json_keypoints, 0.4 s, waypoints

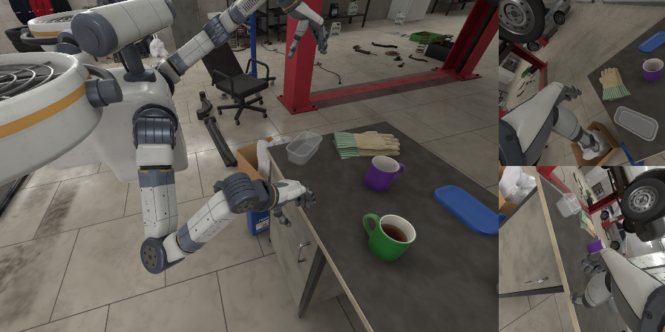R 349 -360 439, 35 -21 -92, 77 63 15, 49, tips 15 15 124, 21 79 125, 4 79 125, -12 80 122, -27 82 109. L 549 23 705, 0 0 -100, -100 0 0, 96, tips 15 12 123, 21 -106 124, 4 -106 125, -13 -107 122, -28 -104 102. Camera 165 -668 922, 17 72 -67, 96 -28 -5
{"right": {"points": [307.7, -335.2, 549.2, 322.5, -381.6, 434.2, 375.7, -338.2, 444.4], "thumb": [15.2, 14.8, 124.3], "index": [21.0, 79.3, 125.4], "middle": [4.0, 79.3, 125.2], "ring": [-12.5, 80.3, 121.8], "little": [-27.3, 81.8, 109.0]}, "left": {"points": [548.8, 23.5, 825.3, 490.8, 23.3, 705.3, 606.8, 23.5, 705.3], "thumb": [15.1, 12.0, 123.1], "index": [21.1, -105.6, 124.2], "middle": [4.0, -106.2, 125.3], "ring": [-12.5, -106.9, 121.5], "little": [-28.1, -104.4, 102.2]}}

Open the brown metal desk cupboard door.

{"right": {"points": [274.5, -329.3, 405.2, 328.1, -384.8, 306.9, 358.1, -322.1, 312.7], "thumb": [15.3, 14.3, 124.4], "index": [21.0, 79.7, 125.5], "middle": [4.0, 79.5, 125.2], "ring": [-12.5, 80.1, 121.7], "little": [-27.1, 82.1, 109.1]}}
